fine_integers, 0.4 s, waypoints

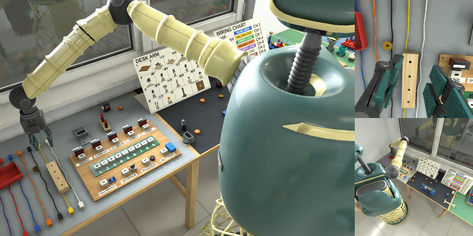R 854 -336 154, -1 0 -100, -94 -33 1, 42. Base. Camera 354 521 1017, -5 -75 -66, -100 6 0
85441,-33553,15351,25590,-18131,-129,4246,0,0,0

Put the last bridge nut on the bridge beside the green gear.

91552,-31924,10351,25799,-17864,59,4245,10,0,5
